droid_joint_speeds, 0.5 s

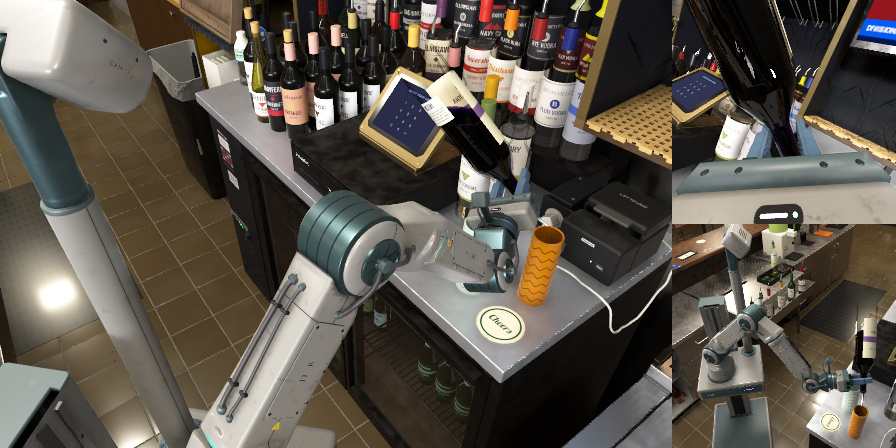R joints -55 37 -5 99 -29 -62 -6, 442 628 267, 22 96 18, 83 -28 48, 33. Torso joints 558. Camera 294 -211 839, -18 75 -64, 98 19 -5

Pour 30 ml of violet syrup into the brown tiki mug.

[0.00, 0.00, 0.00, 0.00, 0.00, 0.00, 0.00, 0.75, 0.000]
